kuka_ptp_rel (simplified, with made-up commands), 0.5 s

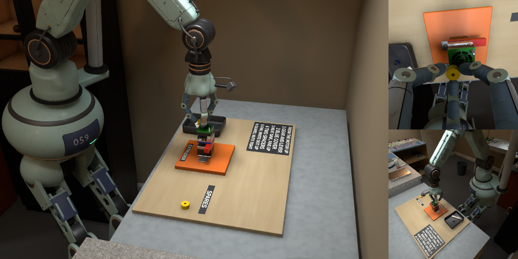R joints -18 23 106 -4 43 122, 436 146 136, 0 0 -100, -20 -98 0, 24, tips 0 -21 146, 17 9 146, -16 10 146. Torso joints 251. Base. Camera 1110 -698 717, -56 67 -49, 78 63 -3

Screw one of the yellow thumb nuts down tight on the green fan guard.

PTP_REL {A1 -0.07, A2 -0.04, A3 0.08, A4 -0.18, A5 -0.13, A6 -61.21}
GRIP(27.8)
SET_thumb({thumb_x 0.0, thumb_y -1.6, thumb_z -0.3})
SET_index({index_x 1.8, index_y 0.4, index_z 0.6})
SET_middle({middle_x -3.2, middle_y 0.9, middle_z 0.4})
